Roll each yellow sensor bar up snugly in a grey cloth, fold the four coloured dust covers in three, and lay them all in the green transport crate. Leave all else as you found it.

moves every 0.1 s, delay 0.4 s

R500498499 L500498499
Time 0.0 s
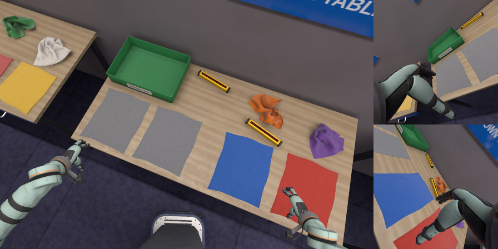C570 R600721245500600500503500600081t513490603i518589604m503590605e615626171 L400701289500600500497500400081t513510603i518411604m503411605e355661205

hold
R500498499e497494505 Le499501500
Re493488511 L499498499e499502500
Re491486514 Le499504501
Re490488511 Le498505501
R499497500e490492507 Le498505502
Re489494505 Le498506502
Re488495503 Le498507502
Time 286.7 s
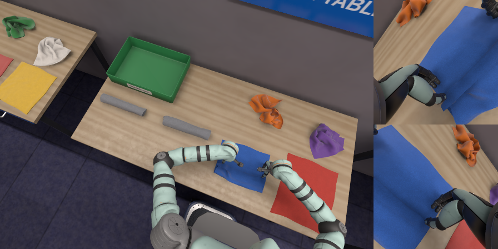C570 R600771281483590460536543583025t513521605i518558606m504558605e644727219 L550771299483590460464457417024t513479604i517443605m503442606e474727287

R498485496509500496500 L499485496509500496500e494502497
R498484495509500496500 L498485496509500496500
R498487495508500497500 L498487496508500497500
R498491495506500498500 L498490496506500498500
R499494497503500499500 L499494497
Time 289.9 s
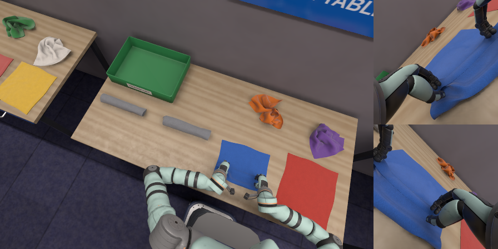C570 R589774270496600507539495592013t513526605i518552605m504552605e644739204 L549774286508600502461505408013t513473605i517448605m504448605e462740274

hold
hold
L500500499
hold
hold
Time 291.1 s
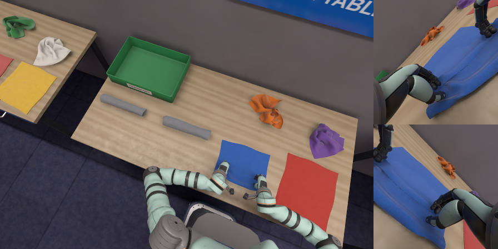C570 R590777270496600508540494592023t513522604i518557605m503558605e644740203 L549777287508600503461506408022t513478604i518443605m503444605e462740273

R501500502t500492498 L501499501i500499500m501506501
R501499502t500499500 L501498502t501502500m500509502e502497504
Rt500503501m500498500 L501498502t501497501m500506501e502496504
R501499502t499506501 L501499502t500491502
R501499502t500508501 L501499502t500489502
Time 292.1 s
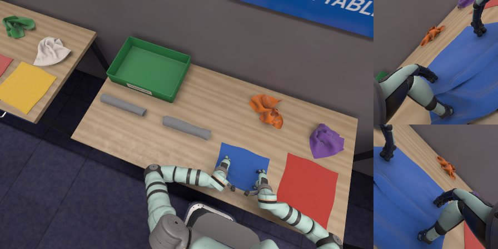C570 R591777274496600508540495592065t513497603i518574605m504574605e644739205 L551777290508600502461505408063t513501604i518426605m503426605e463739275

Rt500503500
Rt500503500
hold
Rt500503501 Lt500496500
L500499500
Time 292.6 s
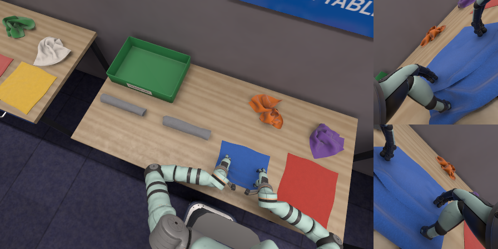C570 R591777274496600508540495592057t513505603i518574605m504574605e644739205 L551777290508600502461505408056t512494605i518426605m503426605e463738276

L500497501502499499500t500497500
R500500500t500503500 L500495501503499498500
L499493501504500498500t500501500
Rt500503500 L499493503504500498500t500503500
L499495504503500499500t500504500
Rt500502501 L498497505503500499500
L497498506503500499500
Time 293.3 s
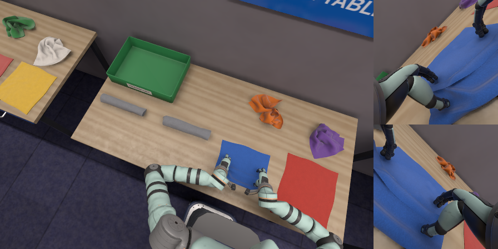C570 R591777275496600507540495592056t513506604i518574605m504574605e644738205 L551776291510599505461508408054t513492605i518426605m503426605e463738275

L496498507503500499500
L495498506502500499500
Rt500501500 L495499505502500499500
L495499504
L494499503
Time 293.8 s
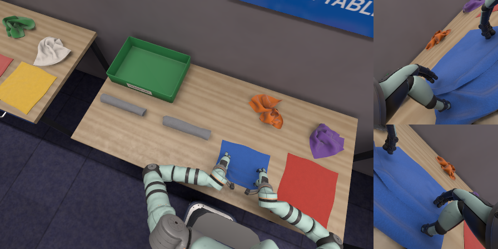C570 R591777275496600508540495592055t513506604i518574605m504574605e644738205 L550775294512599510462514409057t512495605i518426605m503426605e461737275

Rt500500501 L495500502501500500500
L497500501
L499499500
Rt500499500
hold
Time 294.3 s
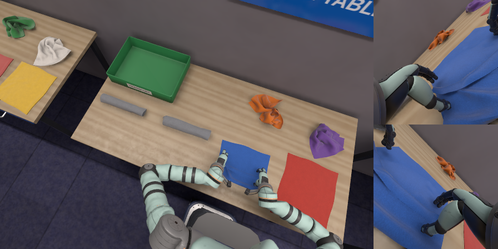C570 R591777275496600508540495592055t513506604i518574605m504574605e644738205 L547775297513598513462517409057t512495605i518426605m503426605e457735275

hold
Rt500498499 L500498500
L501498502
L502498504
L502497505
Rt500498500 L502497505500501500500
L502498506e502494506
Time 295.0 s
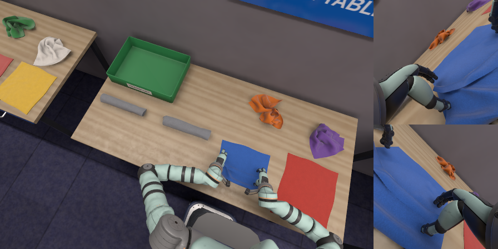C570 R591777275496600508540495592056t513506604i518574605m504574605e644738205 L547775298513598514462518409057t512495605i518426605m503426605e457735275

L503498506
L503497506
L503498506
Rt500498501 L503498506
L503498505
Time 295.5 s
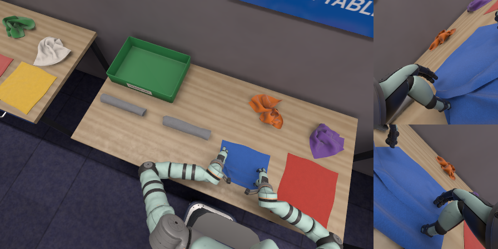C570 R592777275496600508540495592056t513505604i518574605m504574605e644739205 L548774302513598513461518410057t512495605i518426605m503426605e458733278

L503499505
Rt501497500 L503499506
L503498506
L504498505
L504498505
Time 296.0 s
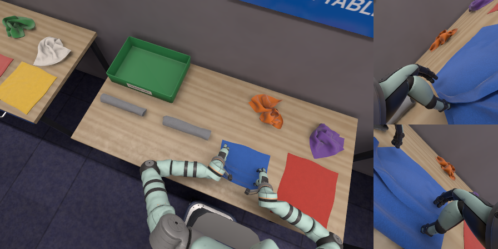C570 R592777275496600508540495592056t513506605i518574605m504574605e644738205 L550774305513598513461518410057t512495605i518426605m503426605e460733279

Rt500497500 L504498504
L503498502
L501498501
hold
hold
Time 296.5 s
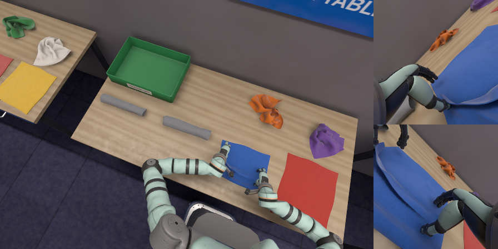C570 R592777275496600508540495592057t513505605i518574605m504574605e644738205 L552774309513598513461517410057t512495605i518426605m503426605e462732280

L500499499
L501499498
Rt500498499 L502500497
L503500495
L504500494
L505500494499500499500
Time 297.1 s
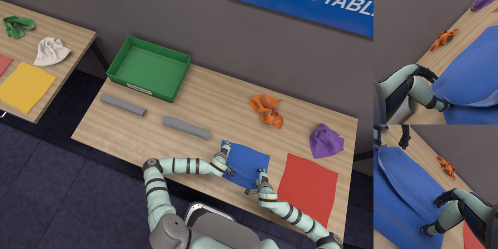C570 R592777275496600508540495592057t513504605i518574605m504574605e644738205 L553774309513598513461518410057t512495605i518426605m503426605e462732280

L505499494
L505499495e505500502
L505499496500500499500
Rt500499500 L506499497499500498500
L506499496499500497500
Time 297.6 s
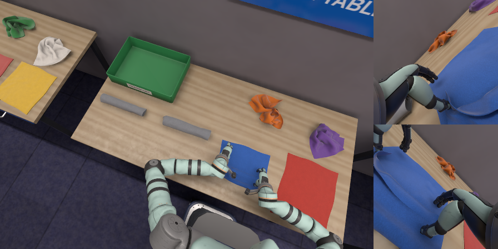C570 R592777275496600508540495592058t513504604i518574605m504574605e644739205 L555775307514598512461517409057t512495605i518426605m503426605e464734280

Rt500500501 L506498496499501497500
L506498496499501498500
Rt500500501 L506499497499500498500
L506499497499500498500
L505499497500501498500
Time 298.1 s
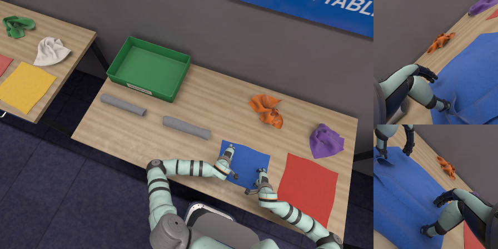C570 R592777275496600508540495592058t513504604i518574605m504574605e644739205 L558775305517598511462517409057t512495605i518426605m503426605e466735280

L503498498500501498500
hold
L500499499
hold
Rt500500499
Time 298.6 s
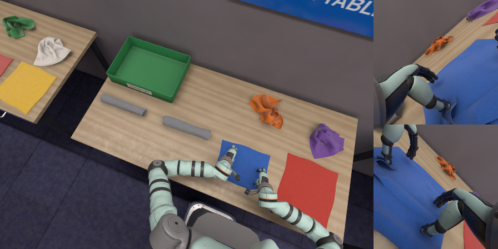C570 R592777275496600507540495592057t513505605i518574605m504574605e644738205 L561775303521597510461517410057t512495605i518426605m503426605e468736279

hold
L499498501
L497499502500500499500
L495499503499500498500
L493499504499500498500
Rt499500501 L492499504499500498500
L492499504499500498500
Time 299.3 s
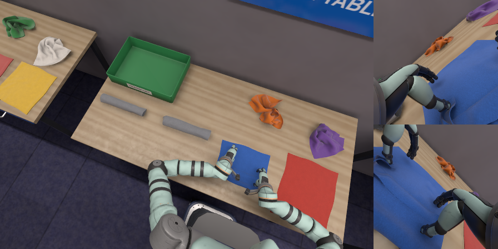C570 R592777275496600508540495592057t513504604i518574605m504574605e644739205 L561775304522597509461518410057t512495605i518426605m503426605e467736279

L492499504499500497500
L492499503499501497500
L492499502499501497500
L492498502499501496500e489493500
L492498503499501496500
